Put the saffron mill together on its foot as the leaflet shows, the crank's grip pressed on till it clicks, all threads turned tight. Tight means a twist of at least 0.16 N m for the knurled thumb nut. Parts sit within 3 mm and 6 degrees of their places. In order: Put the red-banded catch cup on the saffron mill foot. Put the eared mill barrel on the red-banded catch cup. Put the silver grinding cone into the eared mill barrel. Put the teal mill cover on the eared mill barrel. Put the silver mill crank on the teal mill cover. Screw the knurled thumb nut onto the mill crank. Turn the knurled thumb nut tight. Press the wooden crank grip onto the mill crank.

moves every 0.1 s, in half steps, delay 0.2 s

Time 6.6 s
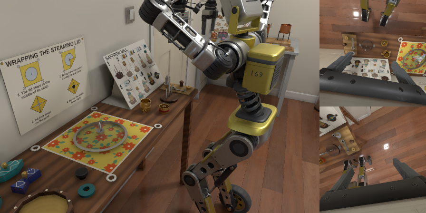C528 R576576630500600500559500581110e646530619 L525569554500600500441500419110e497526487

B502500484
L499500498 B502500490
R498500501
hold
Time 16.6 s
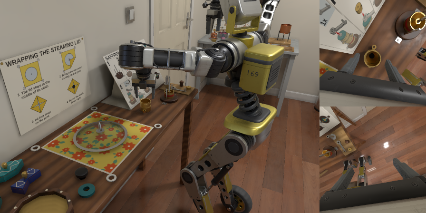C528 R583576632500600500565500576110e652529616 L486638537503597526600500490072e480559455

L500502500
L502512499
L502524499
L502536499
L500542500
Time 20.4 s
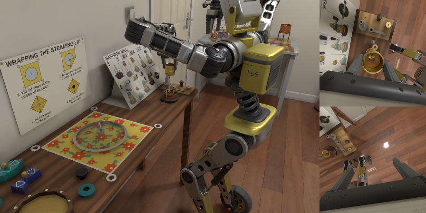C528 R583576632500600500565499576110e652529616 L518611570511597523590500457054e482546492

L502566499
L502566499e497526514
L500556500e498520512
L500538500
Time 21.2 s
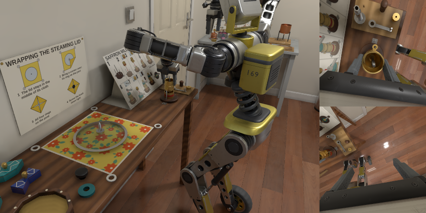C528 R583576632500600500565499576110e652529616 L518633570511596524590500457054e481556496

L500514500
hold
hold
hold
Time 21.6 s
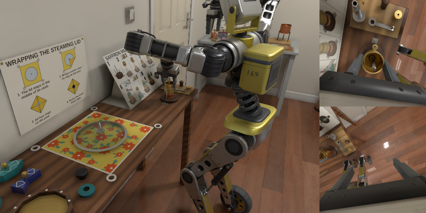C528 R583576632500600500565499576110e652529616 L518637570511596524590500457054e481558497

L499502498500500500512
hold
hold
hold
R505510502500500500460 L499492498
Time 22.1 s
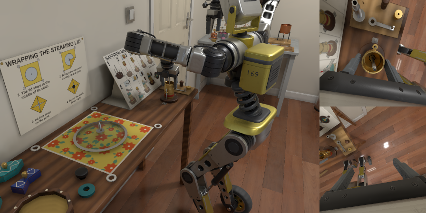C528 R583576632500600500565499576110e652529616 L518637570511597524590500457066e481559497

R515526505500498500460 L498474494
R530552512500494500460 L493448488
R547580520500492500470 L489424478
R554592524500492500500 L486424465500496500506
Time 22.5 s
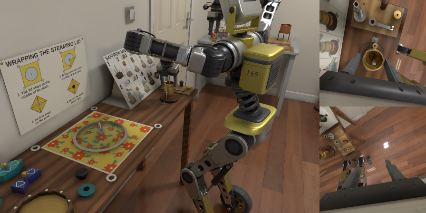C528 R585580633500600500564499577056e654531616 L517633569511596524590500457066e480557496

R551588521500492500500 L482444453500488500500
R546582518500492500500 L477462447497484499500e498478436
R539576517500492500500e518672512 L471480438497482499500e499486427
R534572515502492499500e500668500 L468496429497476499500e499500416
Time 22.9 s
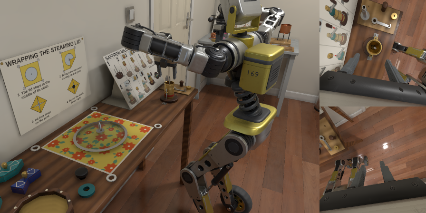C528 R596599637500600500559500581040e664551620 L514619560510596525593500463072e480551484

R534568515501494497500e502624482 L465504421497474499500e503510411
R528568511501494497500e511572474 L459506407497468499500e511518392
R517572506501492497500e514546475 L452510390497462499500e526532369
R497564497501492497500e506522489 L449512381497460499500e540546362
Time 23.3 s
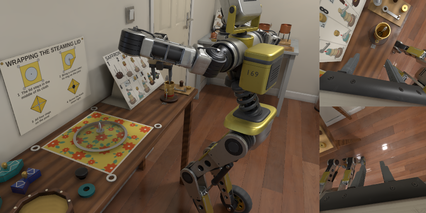C528 R603614640499600500554500584040e666585619 L506618544506597525598499480072e480550467

R477550490500490500500e499494503 L448512379497460499500e557558361
R463532487500490500500e492464518 L454510394497464499500
R454520482500492500500e481462527 L463510411496470500500
R452514482e469492525 L467508421496474500500
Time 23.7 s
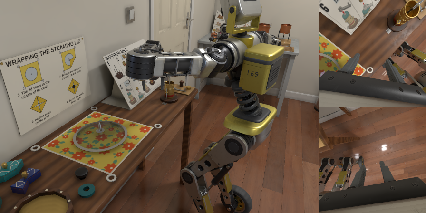C528 R601627639500600500548500588040e668590617 L495620519500597525599498510072e488560437

R444508479501496502500 L465508421498474501500
R431502471500492500500 L463508418498472501500
R420498467500492500500 L462508414496472500500
R406496464500492500500e394556520 L456508404496468500500
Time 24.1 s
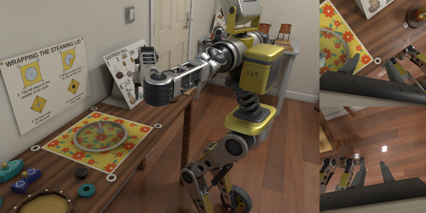C528 R590630635500600500544500590040e661589622 L488622501495597524595497530072e502573419

R393494456500490500500e378540518 L452510390497462499500e584552463
R382492452500490500500e374520518 L450512378497460499500e583548471
R380492451501490502500e378502512 L447512377497460499500e570536481
R382492452501490502500e381494504 L447512377496458500500e555524487
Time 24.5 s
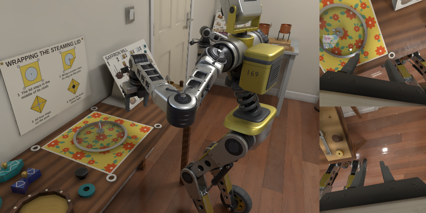C528 R568629626501600500538500593040e637602626 L478624479490597520584497554072e520584409

R382494452499490503500e380492491 L446512375496458500500e542514492
R380494453498490501500e383488482 L446512375497458499500e528508495
R381494450498490501500e389466481 L446510375497458499500e516504496
R384496451499490503500e402442485 L447510377496458500500e504500499
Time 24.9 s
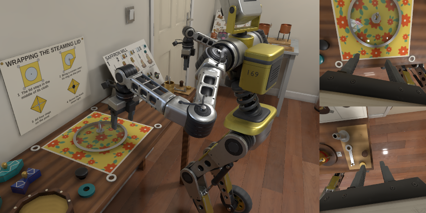C528 R542627616501600500531500595040e610602627 L467626452486598515563497577072e533590406

R390498455499492503500e412430483 L447510377496460500500e494494500
R421512469499494503500e440446485 L447510377496460500500e483490500
R463528487e476480492 L446510375496458500500e471486503
R488526498499500503500 L448514385496460501500e465484505
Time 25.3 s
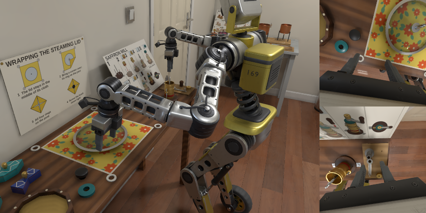C528 R518627606501600500524499597040e587591623 L456629425484598508536498593072e535590406

R498514501 L453524398496466501500e462486508
L465548428498476501500e471496509
L478570461498486501500e484506508
L490568485
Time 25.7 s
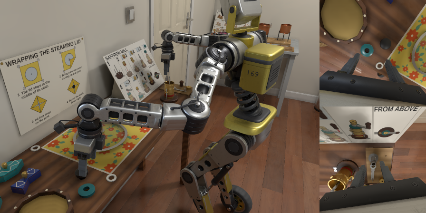C528 R515631605500600500524500597040e584588622 L447634401484599503510499600072e528588407

L494552496
R500500500 L496528500499500503500
L498510501
hold
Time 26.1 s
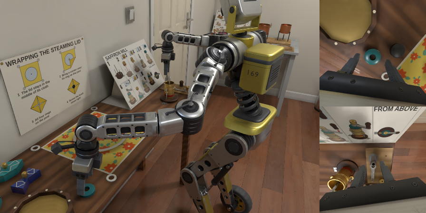C528 R515631605500600500524500597040e584588622 L445647398483599501506500600072e525589408

hold
R503510501 L500510500
R505522502 L501522502
R504534500 L501526502
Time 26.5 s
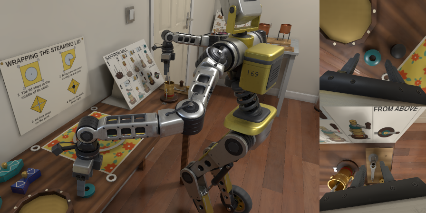C528 R515631605500600500524500597040e584588622 L445648398483598501506500600072e526589408

R502540499 L500524500
R500536500 L500520500
R499522503 L500512500
R500510500
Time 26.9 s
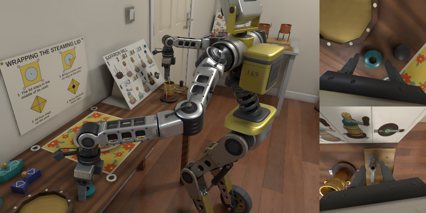C528 R516639605500600500524500597040e585592622 L445654398483598501506500600072e525590409

hold
hold
R500500500
R500500500500500500460
hold
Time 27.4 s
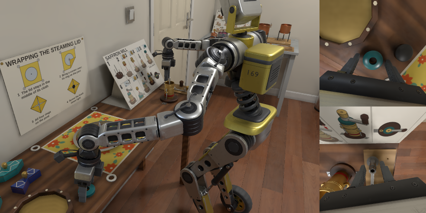C528 R516641605500600500524500597040e585593621 L445655398483598501506500600072e525590409

hold
hold
R500498500
R500490500
R500476500
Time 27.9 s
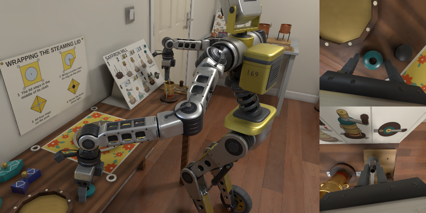C528 R516641605500600500524500597018e585593621 L445655398483598501506500600072e525590409

R499456498
R499442496
R498434484
R499434464e483458500
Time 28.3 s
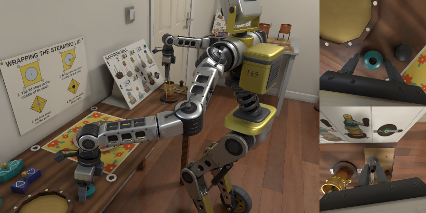C528 R516634605500600500524500597018e585591622 L445655398483598501506500600072e525590409

R499432438500498500500e476438499 Le501508502
R499432416e468432491
R498432402500498500500e460430479 L500502500
R498434396500496500500e459424471 Le498502501
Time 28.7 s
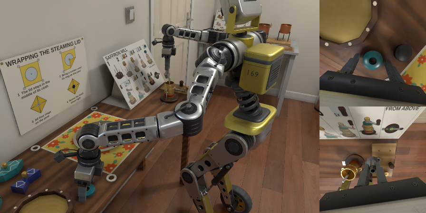C528 R515620595500600500523500597018e581582622 L445655398483598501506500600072e525591409

R498448402e458440465
R498462419e465464466
R499480455
hold
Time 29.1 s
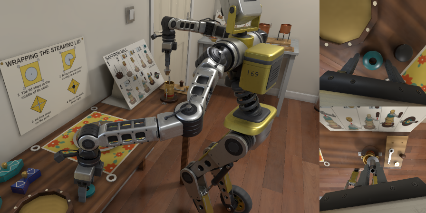C528 R515607574500600501521499598018e573567616 L445655398483598501506500600072e525591409

R500500500
hold
hold
hold
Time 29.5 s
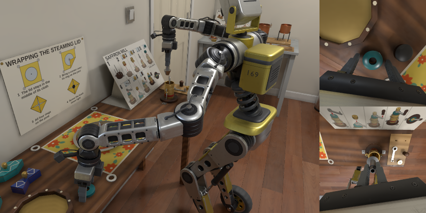C528 R515606570499600500521500598018e570565614 L445655398483598501506500600072e525592409

R511500500
R520502501500502500500
R518500502
R509500501
R504508499499500498500
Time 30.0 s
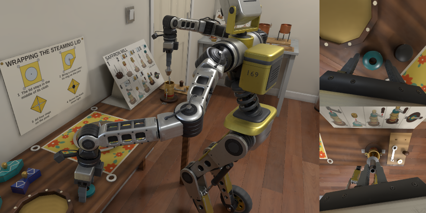C528 R517606570499600500522500598018e571566615 L445655398483598501506500600072e525592409

R500514500
R500518500
R500522500
R500534500
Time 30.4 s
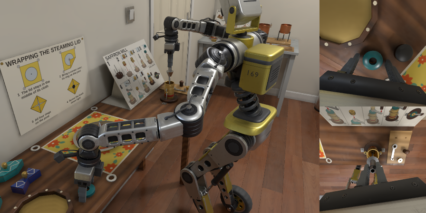C528 R518608570500600500522500598018e572567616 L445655398483598501506500600072e525592409

R500546500
R500558500
R500562500
R500558500
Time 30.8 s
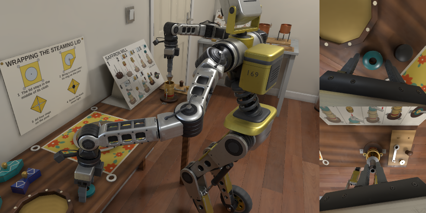C528 R518615570500600500522500598018e572571616 L445655398483598501506500600072e525592409

R500550500
R500532500
R500516500
hold
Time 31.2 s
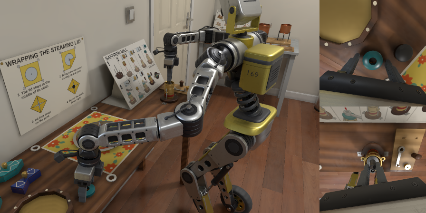C528 R518628570500600500522500598018e573578616 L445655398483598501506500600072e525592409

hold
R500502500500500500514 L500500500500500500460
L500500500500500500460
L500500500500500500460
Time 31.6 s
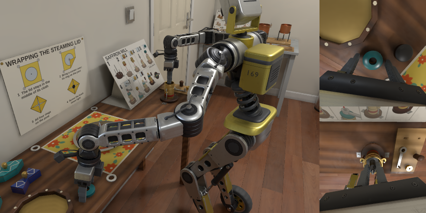C528 R518630570500600500522500598018e573579616 L445655398483598501506500600072e525592409

L500500500500500500490
R500496500 L500496500500500500490
R500480500 L500482500500500500490
R501460504500500500510e501476504 L500464500
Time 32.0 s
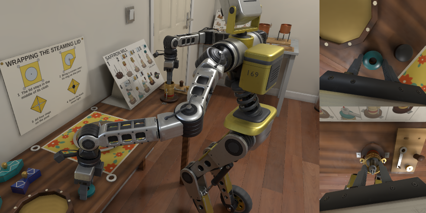C528 R518631570500600500522500598032e573579616 L445655398483598501506500600053e525592409

R508446514500498500500e509464512 L500438500
R515444533500494500500 L501416504
R526474567500488500500 L507414519
R538510597500482500500 L515424537
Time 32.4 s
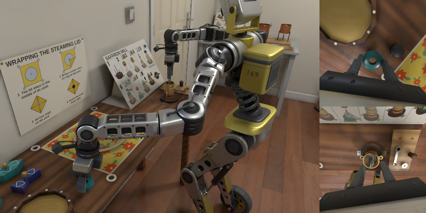C528 R519622572500600500521500598042e574574617 L445644398482598501506500600053e526589408

R547534613500480500500 L527444563e521502494
R548538616500480500500 L536462585499502498500e526512496
R547540615500480500500 L544478605e526512496
R541540604500480500500 L550486620e523512498
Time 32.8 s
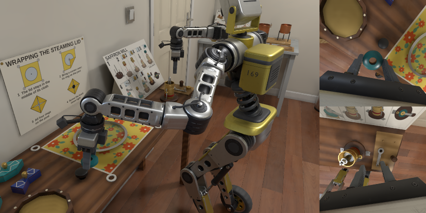C528 R528624593500600500508500600042e588575627 L449630409482598501506501600053e529587406

R526542567502488499500 L554490627502502499500e513510499
R512540530502494499500 L553492628e502502499
R503526507 L552494626e486498503
L553490628502502499500e469492508
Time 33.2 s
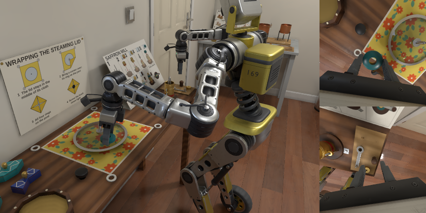C528 R535633612500600500496500600042e604578633 L460626434482598500507501600053e534590406

L553490629e454484509
L553492629501502497500e435476515
R500500500 L553490628e419464523
R500500500 L553490628502502499500
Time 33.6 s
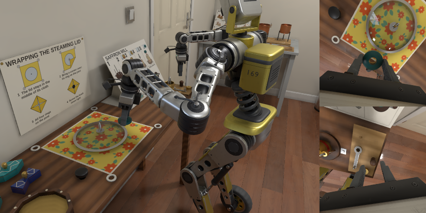C528 R535635612500600500496500600042e604579633 L472624462482598500508501600053e528588407

L551490630
L553490629502502499500
L555490629503504497500
L555490629e399408632
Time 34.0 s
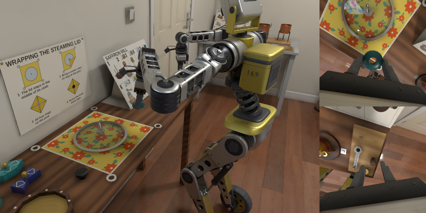C528 R535635612500600500496500600042e604579633 L483622489482598500509501600053e508576415

L553490629e416410653
L553490628e440422663
L555490629502502499500e462436665
L555490629
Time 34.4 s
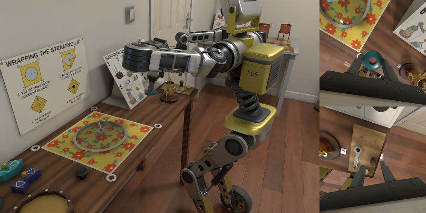C528 R535635612500600500496500600042e604579633 L495619516482598501511501599053e486556443

L553488629502502499500
L553488629
L555490629502502499500
L554492625e538490629
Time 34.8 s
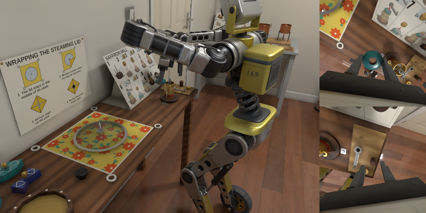C528 R535635612500600500496500600042e604579633 L506617544482598501512501599053e481546478

L541504600
L527514569
L512512536
L503504514
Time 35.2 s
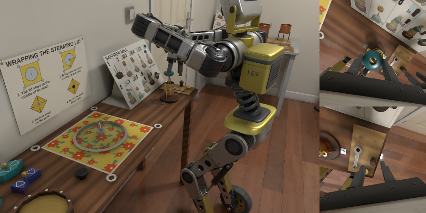C528 R535635612500600500496500600042e604579633 L517617567482598501513501599053e488544505

hold
hold
L498516501
L498532501
